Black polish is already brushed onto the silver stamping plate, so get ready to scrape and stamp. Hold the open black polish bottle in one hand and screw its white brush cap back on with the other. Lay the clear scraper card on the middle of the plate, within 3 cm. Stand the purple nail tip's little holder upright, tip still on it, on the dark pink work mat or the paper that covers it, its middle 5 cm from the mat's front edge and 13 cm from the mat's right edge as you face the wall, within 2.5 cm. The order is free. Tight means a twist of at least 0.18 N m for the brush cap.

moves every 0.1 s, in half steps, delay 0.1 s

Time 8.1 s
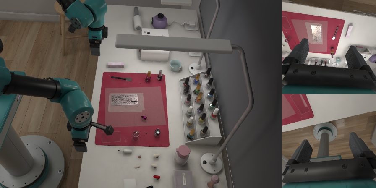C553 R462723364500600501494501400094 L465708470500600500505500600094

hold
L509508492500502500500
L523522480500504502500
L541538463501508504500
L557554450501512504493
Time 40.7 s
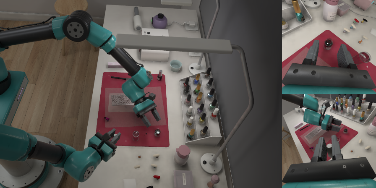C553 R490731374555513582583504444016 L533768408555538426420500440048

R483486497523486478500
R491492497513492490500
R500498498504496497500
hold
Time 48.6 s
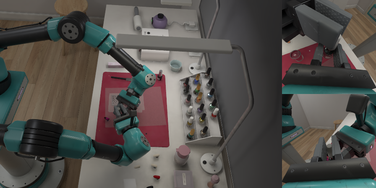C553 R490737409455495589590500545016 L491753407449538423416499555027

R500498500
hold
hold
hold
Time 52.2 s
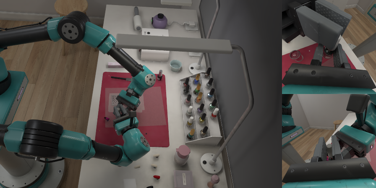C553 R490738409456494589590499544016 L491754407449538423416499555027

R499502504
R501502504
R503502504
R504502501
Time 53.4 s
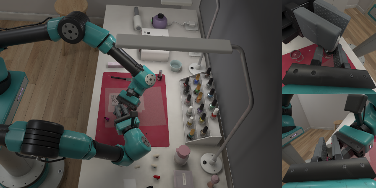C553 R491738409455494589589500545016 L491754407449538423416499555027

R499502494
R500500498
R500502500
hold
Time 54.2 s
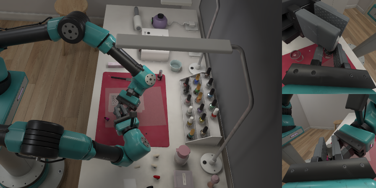C553 R491738409455494589590499545016 L491753407449538423416499555027

hold
R500502498
R500504500
hold
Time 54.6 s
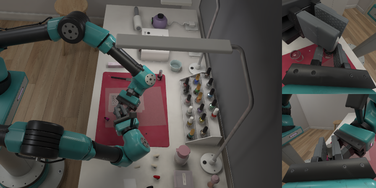C553 R491739409456494590590499544016 L491753407449538423416500555027

R500502500500500500500
R500504500502500500500
hold
R500504500
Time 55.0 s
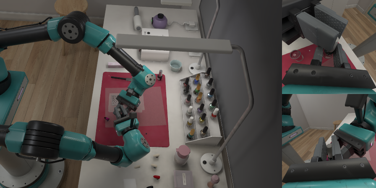C553 R491739409456493590590499544016 L491754407449538423416499555027

hold
R500504500500500502500
R500502500
hold
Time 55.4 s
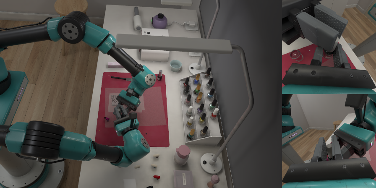C553 R491739409456493590590500544016 L491754407449538423416499555027

hold
hold
hold
hold
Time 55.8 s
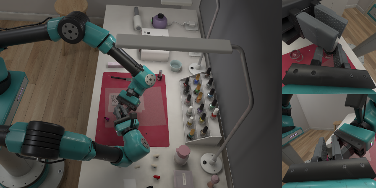C553 R491739409456493590590500544016 L491754407449538423416499555027

hold
hold
R500502500
hold
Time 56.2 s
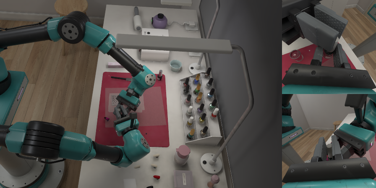C553 R491739409456493590590500544016 L491754407449538423416499555027

hold
R500500500 L500500500500500500500
hold
hold
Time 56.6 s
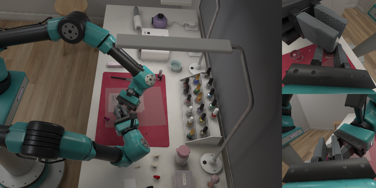C553 R491739409456493590590500544016 L491753407449538423416499555027

hold
hold
hold
hold
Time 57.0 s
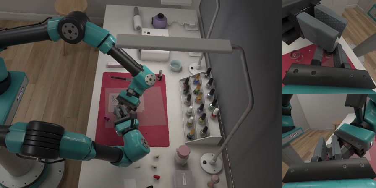C553 R491739409456493590590500544016 L491754407449538423416499555027

hold
hold
hold
hold
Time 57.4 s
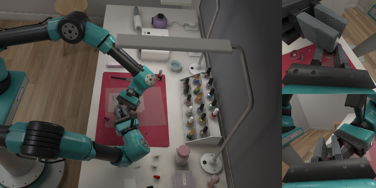C553 R491739409456493590590500544016 L491754407449538423416499555027

hold
hold
hold
hold
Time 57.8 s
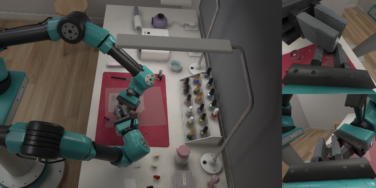C553 R491739409456493590590500544016 L491754407449538423416499555027

hold
hold
hold
hold
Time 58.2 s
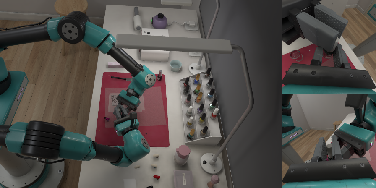C553 R491739409456493590590500544016 L491754407449538423416499555027

hold
hold
hold
hold
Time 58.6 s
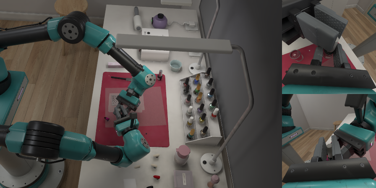C553 R491739409456493590590500544016 L491754407449538423416499555027

hold
hold
hold
hold
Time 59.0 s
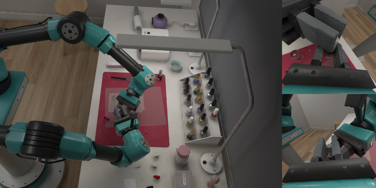C553 R491739409456493590590500544016 L491754407449538423416499555027

hold
hold
hold
hold
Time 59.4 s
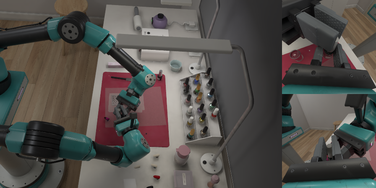C553 R491739409456493590590500544016 L491754407449538423416499555027

hold
hold
hold
hold
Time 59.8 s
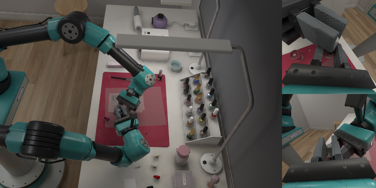C553 R491739409456493590590500544016 L491754407449538423416499555027

hold
hold
hold
hold
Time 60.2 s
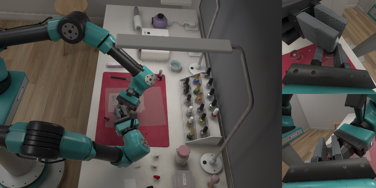C553 R491739409456493590590500544016 L491754407449538423416499555027

hold
hold
hold
hold
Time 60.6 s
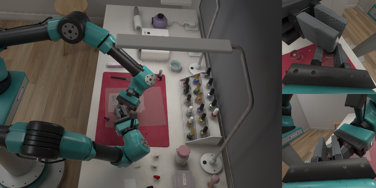C553 R491739409456493590590500544016 L491754407449538423416499555027

hold
hold
hold
hold
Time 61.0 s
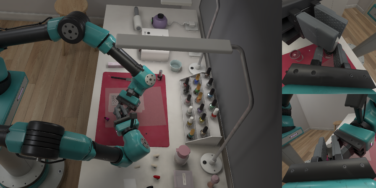C553 R491739409456493590590500544016 L491754407449538423416499555027

hold
hold
hold
hold
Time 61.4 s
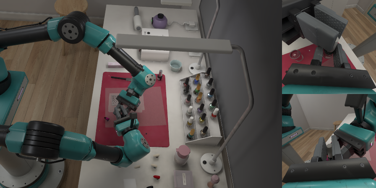C553 R491739409456493590590500544016 L491754407449538423416499555027

hold
hold
hold
hold
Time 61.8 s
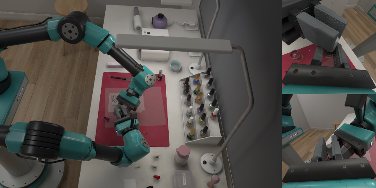C553 R491739409456493590590500544016 L491754407449538423416499555027

hold
hold
hold
hold
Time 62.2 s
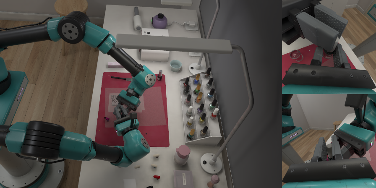C553 R491739409456493590590500544016 L491754407449538423416499555027

hold
hold
hold
hold
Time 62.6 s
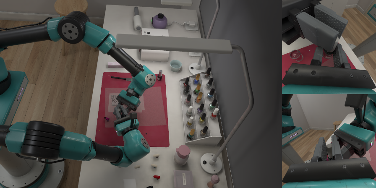C553 R491739409456493590590500544016 L491754407449538423416499555027

hold
hold
hold
hold
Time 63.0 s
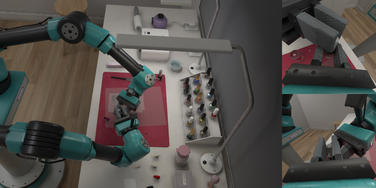C553 R491739409456493590590500544016 L491754407449538423416499555027

hold
hold
hold
hold
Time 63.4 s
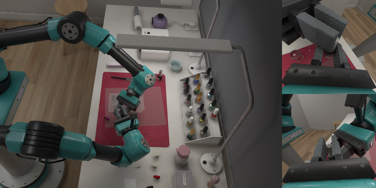C553 R491739409456493590590500544016 L491754407449538423416499555027

R500500500500516500500 L500500500500484500500
R500500500500532500500 L502500500500468500500
R500498502500540500500 L502498500500460500500
R502500502500544500500 L502500500500456500500
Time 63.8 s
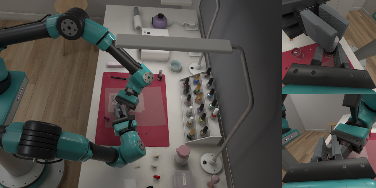C553 R491739409471492595596500529016 L491754407462538416409499541027

R502500502500546500500 L502500500500452500500
R500500500498546498500 L502500500500454500500
R500498502498546498500 L502500500502454500500
R502498502500546500500 L502500502502452500500
